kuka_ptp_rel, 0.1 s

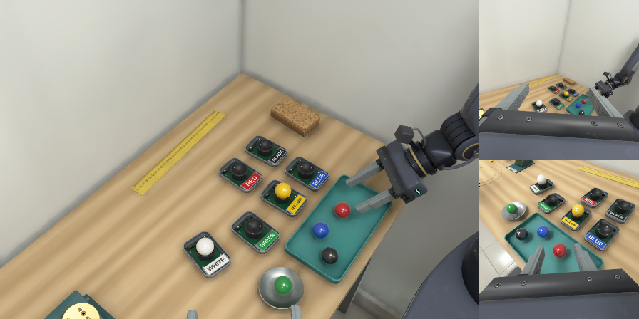R joints 0 25 -22 146 114 39 -1, 359 -143 73, 53 54 -65, 72 -70 0, 54. L joints 66 2 9 128 65 89 41, 336 272 282, 61 -79 -7, -78 -62 10, 110. Torso joints 488. Camera 218 447 812, 39 -53 -75, -79 -61 2

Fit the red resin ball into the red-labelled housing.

R: PTP_REL {A1 -0.23, A2 1.34, A3 0.18, A4 -0.51, A5 0.91, A6 0.26, A7 -0.57}
